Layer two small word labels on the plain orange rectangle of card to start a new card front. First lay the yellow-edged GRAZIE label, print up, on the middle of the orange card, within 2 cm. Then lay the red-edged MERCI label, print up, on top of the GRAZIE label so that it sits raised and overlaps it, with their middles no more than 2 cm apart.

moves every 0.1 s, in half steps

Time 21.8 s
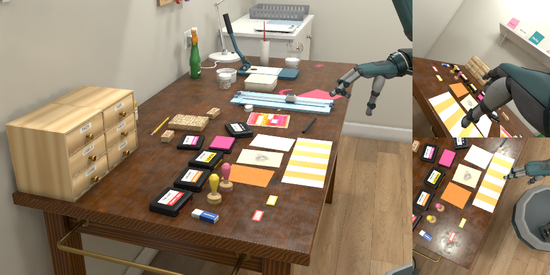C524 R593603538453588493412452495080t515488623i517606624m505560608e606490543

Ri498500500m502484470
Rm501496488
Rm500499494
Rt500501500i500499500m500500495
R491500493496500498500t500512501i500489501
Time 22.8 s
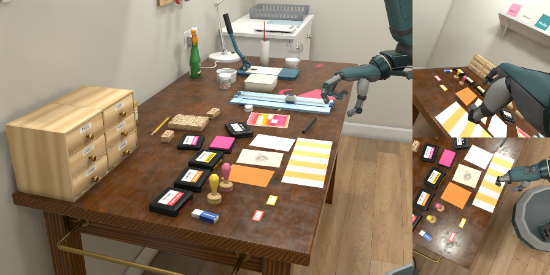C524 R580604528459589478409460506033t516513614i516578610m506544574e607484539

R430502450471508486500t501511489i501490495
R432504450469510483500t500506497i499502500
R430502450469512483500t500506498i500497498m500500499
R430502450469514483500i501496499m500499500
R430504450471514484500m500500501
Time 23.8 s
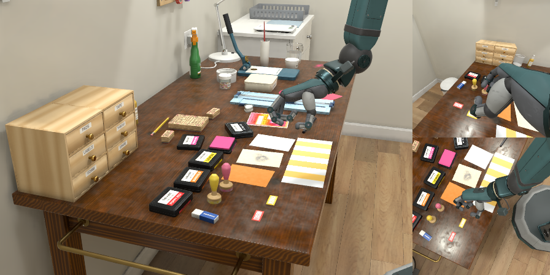C524 R545607501473578444408496538013t517526606i518565606m506544573e609483529

R464512477489508493500t501500500i499503501m500500501
R479512488494504498500t500498501
R490508497m500500501
R498502500500500500500
hold
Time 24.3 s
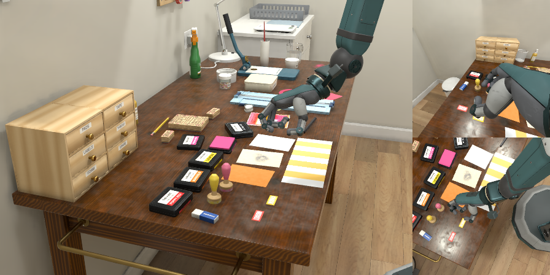C524 R541609498474577441409500541017t517525607i517569608m506544574e609487528

hold
hold
R500504500
R500512500e500512500
R500526500e500526500
R500538502e500538500
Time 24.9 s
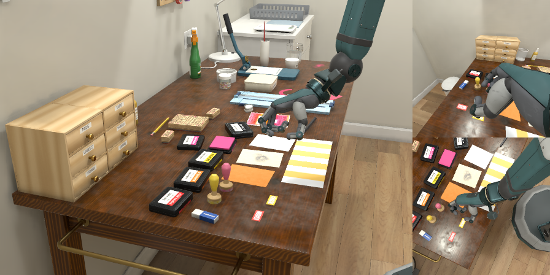C524 R541613498474577441409500541017t517525607i517569608m506544574e609490528

R500548502e500548500
R500550500e500550500
R500548500e500550500
R500548500e500548500
R502546500e500546500
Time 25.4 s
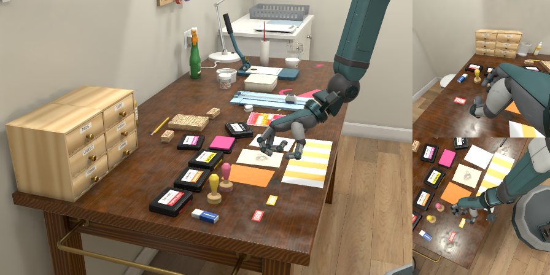C524 R541626498474577441409500541017t517525607i517569608m506544574e609503528

R502544500e500544500
R500540500e500540500
R500538500e500538500
R500536500e500536500
R500536500e500536500
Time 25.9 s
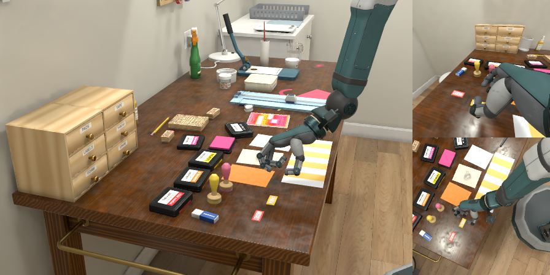C524 R541636498474577441409500541017t517525607i517569608m506544574e609513528

R500534500e500534500
R502530502e502530502
R502530502e500530500
R500532500e500532500
R500532500e502534500
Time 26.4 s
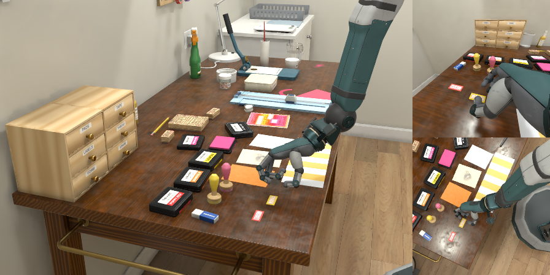C524 R541644498474577441409500541017t517525607i517569608m506544574e609522528

R500534500e500534500
R500532500e500534500
R500524500e502526500
R500512500e502512500
hold
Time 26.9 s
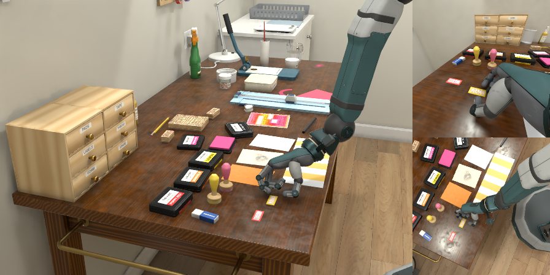C524 R541650498474577441409500541017t517525607i517569608m506544574e609528528

hold
hold
hold
R496510502
R492518501
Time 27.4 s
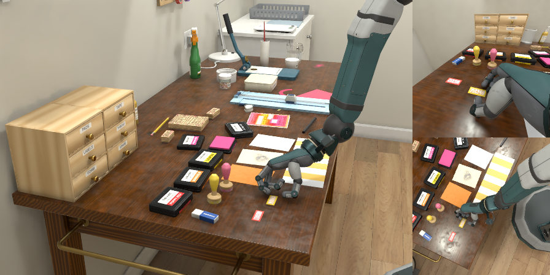C524 R540651499474577442409500541017t517525607i517569608m506544574e609529528

R492518501
R498510502
R508504501498502500500
R518504497
R518504495498500500500
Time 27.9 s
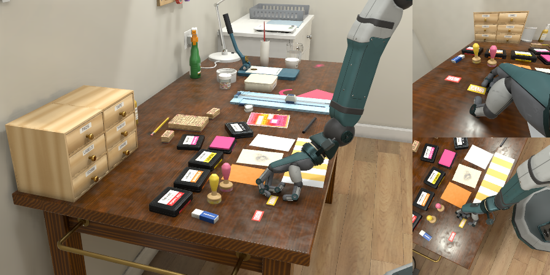C524 R541653498473576441409500541017t517525607i517570608m506544574e609531528

R510504495498500500500i500499500
R491504489
R477504482496500502500
R479504484
Rt499500500
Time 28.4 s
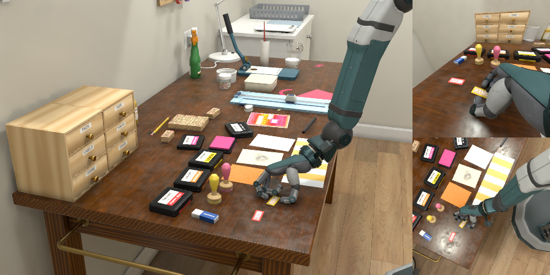C524 R539653496472575439409500541016t517525606i517568607m506544574e609533527

hold
hold
Rt500505500i500496501
hold
Ri500495500
Rt500502500i501495500
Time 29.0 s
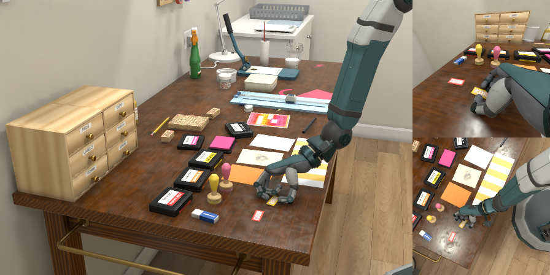C524 R539653496472574439409500541010t518529606i518564608m506544574e609533527

Rt500502500i501495500
Rt500498500i501495500
Rt499496500i500495500
Rt499500500i500499500
R502504500t500502499i500500499m500500498
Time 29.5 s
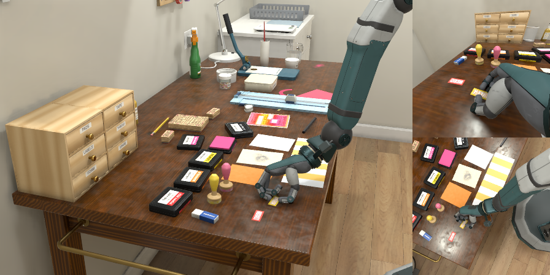C524 R539653496472574439409500541008t518528606i518559608m506544574e609533527

Rm500500497
Rt500502500m500500497
R500504500i500499500m500500497
hold
hold
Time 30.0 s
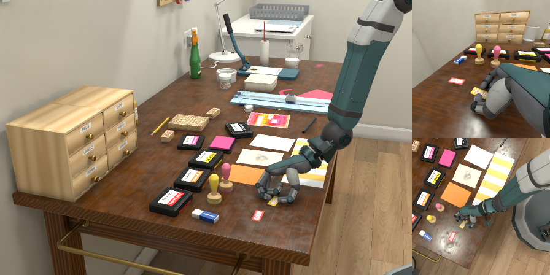C524 R539653496472574439409500541007t519530607i518561607m506544570e609533527

R500494500
R498486504
R493470515502502498500t499502499i500498499
R489460535504504498500
R477458564506508498500
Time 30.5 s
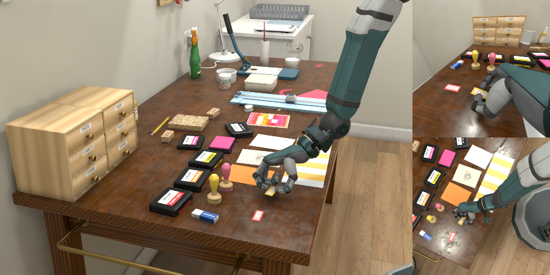C524 R538648499472576441410500543007t518531607i518561608m506544570e609528529

R467468588506512497500
R459484603508514495500
R461498605508514495500
R464510593506512497500
R472518576506510497500
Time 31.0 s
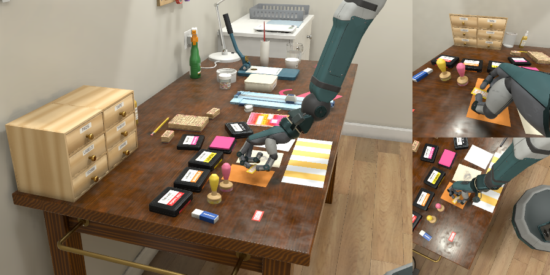C524 R528645525469580449415500553007t518531607i518561608m506544570e606524541

R482524553506504497500
R492524529
R497514514502500498500
hold
hold
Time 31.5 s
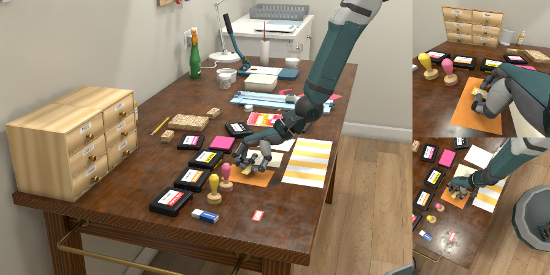C524 R526649530470582452416501554007t518531607i518561608m506544570e606528545

hold
R500508502
R500516502502500502500
R502518500
R502512500
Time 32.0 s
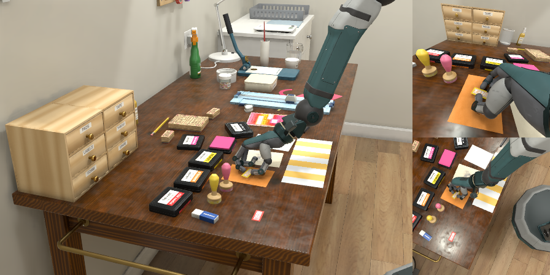C524 R526652530469582452416500554007t518531607i518561608m506544570e606531545

hold
R500500500500500500500
R500500500
hold
Rt500501499i500498499
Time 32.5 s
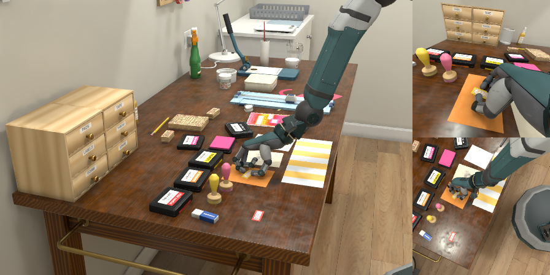C524 R526653530469582452416500554007t518531607i518561608m506544570e606532545

Ri500499500
Rt500499500i500501500
Rt500496502i500503500
Rt499494501i499506499
Rt499495500i499507500m500500502
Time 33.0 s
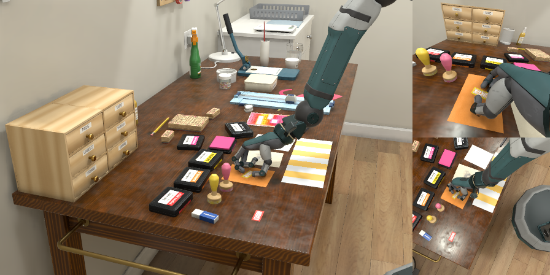C524 R526653530469582452416500554014t517526608i517566608m506544570e606532545

Rm500500503
Rt500499499m500500503
Rm500500503
hold
hold
R502486498
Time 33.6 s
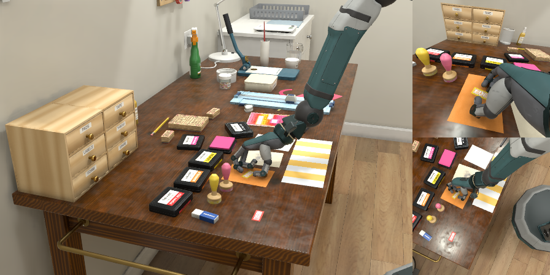C524 R526653530469582452416500554017t517524606i517569608m506543574e606532545

R505472492
R512460473498496502500
R520458449498494502500
R524464422496488502500
R524474402496486502500
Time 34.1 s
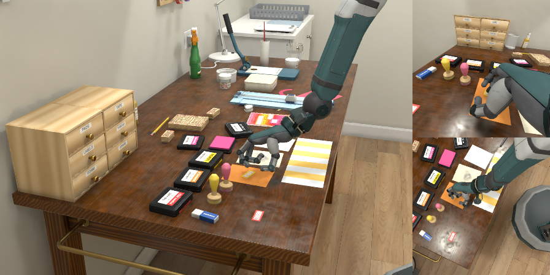C524 R530643518471581449413500549017t517524606i517569608m506543574e607523540

R517488389496484502500
R509498384494484502500
R502510384494484502500
R495518389494486502500
R490526407494488502500
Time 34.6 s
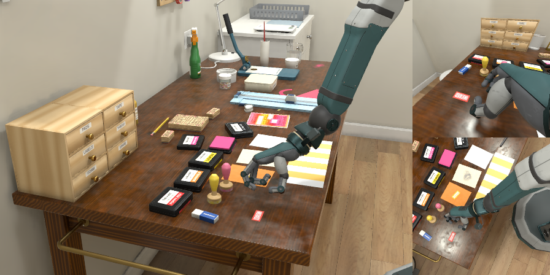C524 R531645490477578442407500537017t517524606i517569608m506543574e609526526

R488530431496492504500
R491530459496496502500
R496524480496500502500
hold
R502504500
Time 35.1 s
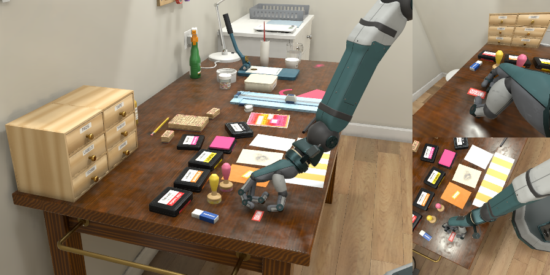C524 R529650482478576439406500535017t517524606i517569608m506543574e611536522

hold
hold
R498508500
R498514500
R500514502
R502508502
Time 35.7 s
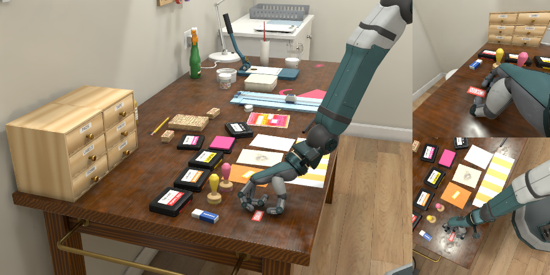C524 R529652482478576439406500535017t517524606i517569608m506543574e611539522

R508504499498500500500
R514500497498500502500
R514500497498500502500
R506500497
R491500487498500500500
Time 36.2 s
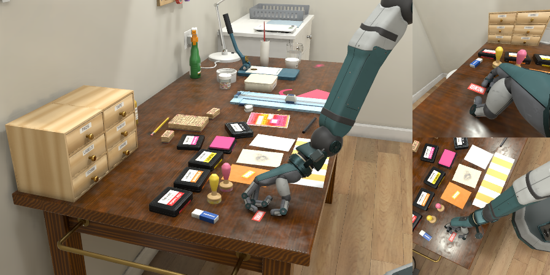C524 R531653482477575438406500535017t517524606i517569608m506543574e611538522

R478502480496500500500
R481500484
hold
R500500500
hold
Rt501505500i501495500
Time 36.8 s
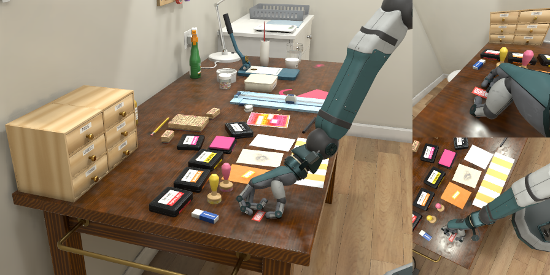C524 R528653479477574437406500535017t517524606i517569608m506543574e611541521

hold
Rt500504500i500495500
Rt500502500i500495500
Ri501495500
Rt500502500i501495500
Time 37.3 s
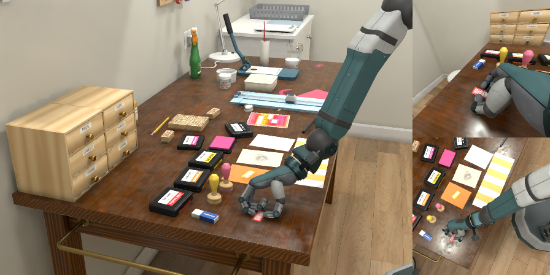C524 R528653479477574437406500535008t518530607i518561608m506543574e611541521

Rt500503500i501495500
Rt500500499i500499499
R500502500i500498498m500500498
R500504500t500501498m500500497
Rt500502499i500497499m500500497
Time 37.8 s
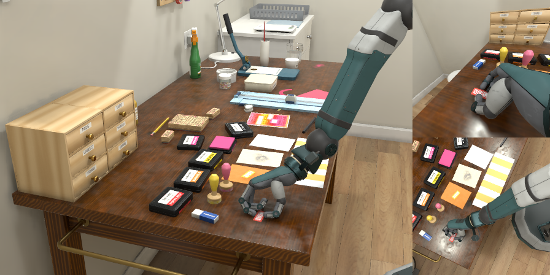C524 R528653479477574437406500535007t518530606i518560608m506544572e611541521

R502504500500500500500m500500497
hold
hold
R500496502
R502488504
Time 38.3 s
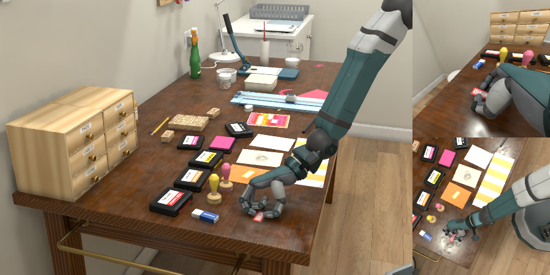C524 R528653479477574437406500535007t518530607i518560608m506544570e611541521

R507474517502502500500
R511462533
R513460557504506498500
R514466577504510498500
R513476591504512496500
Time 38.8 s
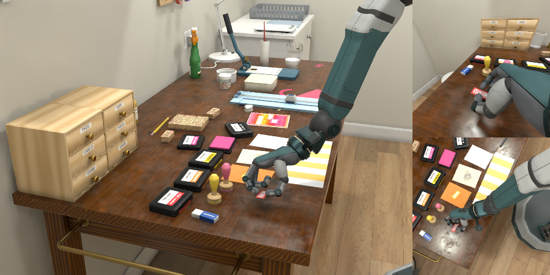C524 R531644492474576440408500540007t518530607i518560608m506544570e610529525

R508486599506512497500
R500494600506512497500
R494498600506512497500
R486504599506514497500
R482508597506512497500
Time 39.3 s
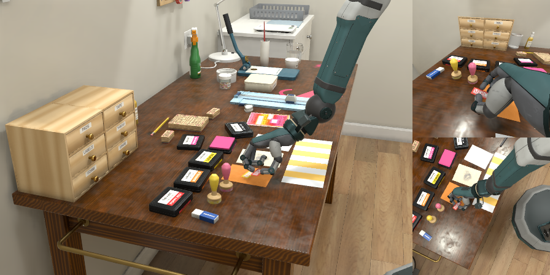C524 R530644518470580448413500550007t518530607i518560608m506544570e607523537

R479514585506510497500
R478518566504508496500
R484520545504506498500
R492520527
R495510512502500500500
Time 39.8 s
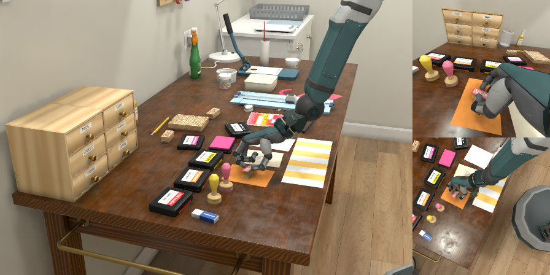C524 R526648530469582452416500554007t518530607i518560608m506544570e606527545

hold
R500500502
hold
R502502502
R500508502
R500516502
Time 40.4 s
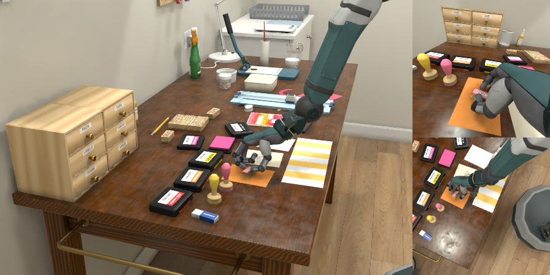C524 R526650531469582452416500554007t518530607i518560608m506544570e606529545

R500518500
R502512500
R502506500
hold
hold
hold
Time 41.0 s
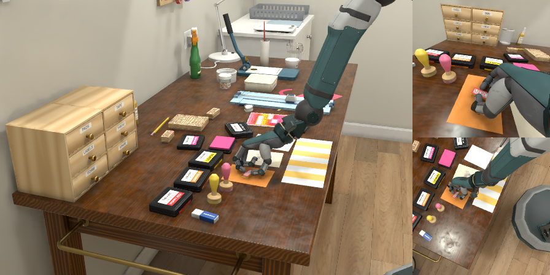C524 R526652531469582452416500554007t518530607i518560608m506544570e606531545

R500498500500500498500t499501500i500498499
Rt500499500i500499500
R500500500500500500500t500497500i500502500
Rt500495500i500505500
R500500500t500494500i499509500m500500501
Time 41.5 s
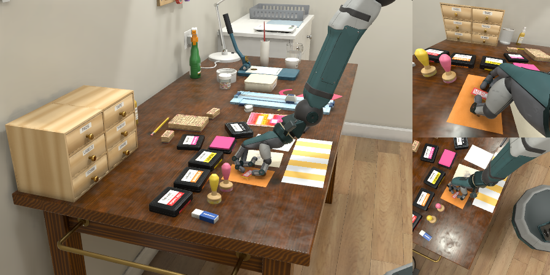C524 R526652531469582452416500554012t518526607i518564608m506544570e606531545

Rt499497500m500500503
Ri499504499m500500504
hold
hold
Rm500500501
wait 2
R502486500t498490503i498512504
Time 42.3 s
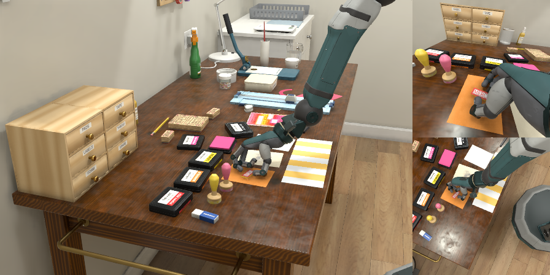C524 R526652531469582452416500554017t517524607i517569608m506543574e606531545

R502472500t497485511i498514510
R506452500504496504500t498487509i499511508
R512438501507494507500t498493506i500506505
R524420502511490509500
R536412503513490511500
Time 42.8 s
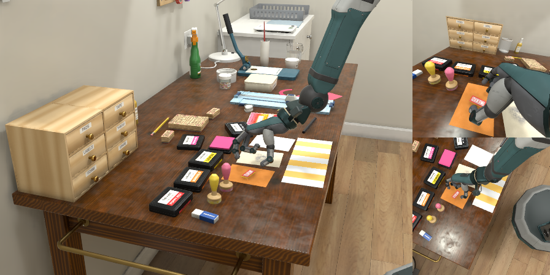C524 R528639531468583455414494550041t514509617i515585618m506543574e607518546

R546418504513488511500t502500500
R548434502513488511500
R540456499513490511500
R530472498509492509500
R516486499506496504500
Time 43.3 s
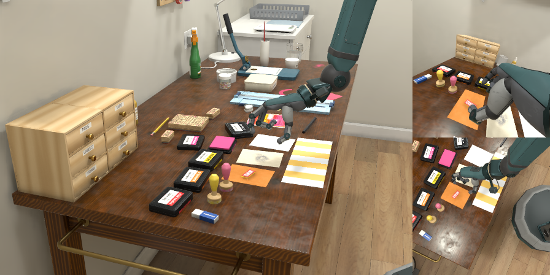C524 R538624532463585461411480541041t515509617i515585618m506543574e611503546

hold
R500500498
hold
hold
hold
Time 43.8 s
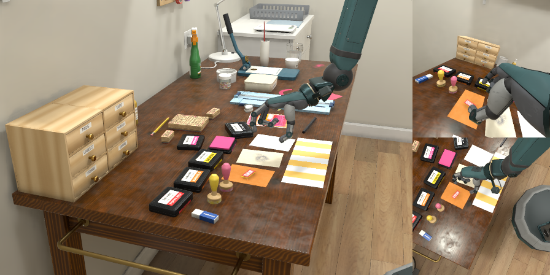C524 R539623532463585462411479540041t515509617i515585618m506543574e611502546

hold
hold
hold
hold
hold
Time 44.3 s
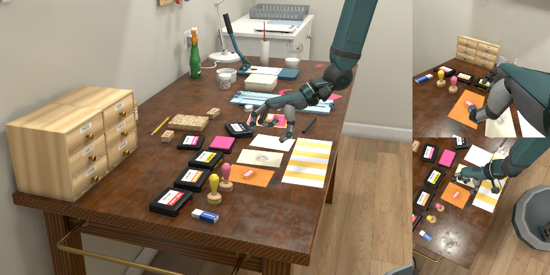C524 R539623532463585462411479540041t515509617i515585618m506543574e611502546

done
